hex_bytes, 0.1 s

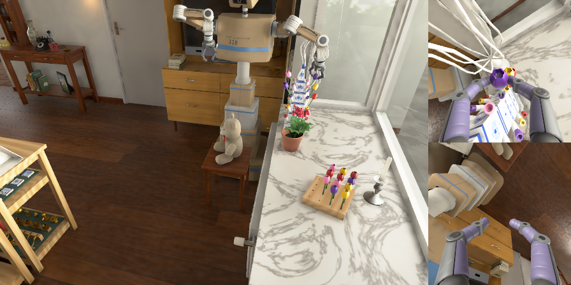R -52 675 2073, -1 99 16, -93 5 -36, 36, tips 0 -27 146, 0 26 147. L 679 751 1877, 14 84 52, 75 25 -61, 25, tips 0 20 146, 0 -21 147. Base. Camera 1110, -1 56 83, 100 2 0

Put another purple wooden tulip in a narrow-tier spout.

800800800800800800B748008008008008008008008008007ED7FE7F4EA8800800800800800800800800800
